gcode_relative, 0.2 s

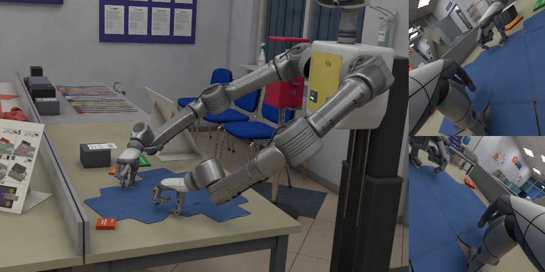R 783 -179 12, 16 26 -95, 50 81 31, 27, tips 15 21 122, 17 81 124, 7 47 81, -11 43 71. L 683 46 12, 24 -19 -95, -75 59 -30, 28, tips 15 -20 122, 17 -81 123, 7 -47 80, -11 -43 71. Base. Camera 984 1581 667, -26 -93 -25, -97 25 5

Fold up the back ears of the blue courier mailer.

T1 G91 G1 X-15.9 Y3.7 Z1.4 A-0.1 B0.6 C1.9 S29.0
T1 M100 (thumb) 0.0 -1.1 0.5
T2 G91 G1 X-5.2 Y-4.8 Z1.3 A0.0 B-0.1 C-1.6 S28.3
